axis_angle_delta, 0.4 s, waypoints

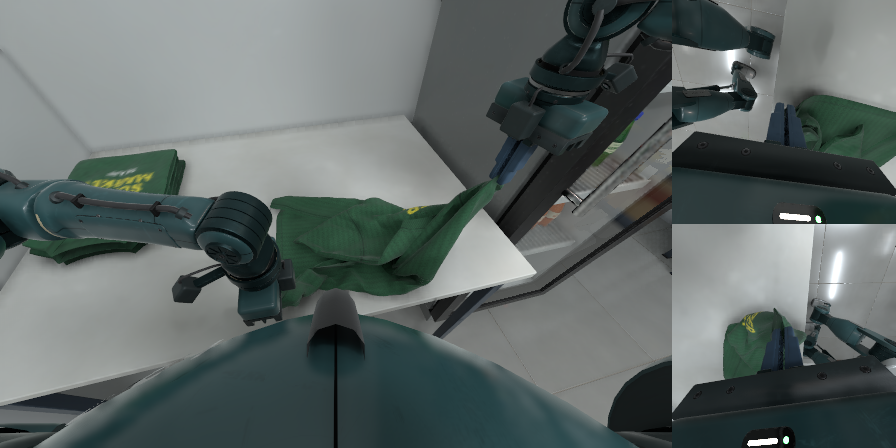R 422 -263 1053, 0 0 -100, -90 -43 1, 4. L 274 103 892, 0 -1 -100, 98 18 0, 3. Base. Head 0 50. Camera 106 0 1306, 64 0 -77, 0 -100 0

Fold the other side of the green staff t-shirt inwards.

right position: 0.0 0.0 0.0; gripper: 0.7
left position: 1.2 0.9 1.3; rotation: 0.01 0.06 -1.00 0.5; gripper: 0.0
base: 0.0 0.0 0.0
